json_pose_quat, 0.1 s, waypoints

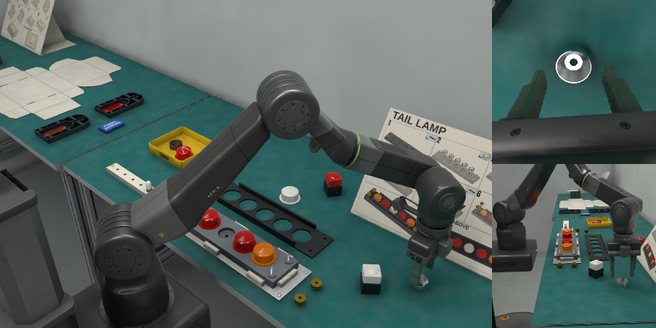R 531 -440 47, 0 0 -100, 100 -1 0, 58. Base. Camera -335 -735 902, 60 58 -55, 69 -73 -2
{"arm": {"position": [0.531, -0.440, 0.047], "rotation": [0.000, -0.712, -0.703, -0.003], "gripper": 0.058}, "base": [0.000, 0.000, 0.000]}

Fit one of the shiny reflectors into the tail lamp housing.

{"arm": {"position": [0.531, -0.438, 0.047], "rotation": [0.003, -0.714, -0.701, -0.001]}}
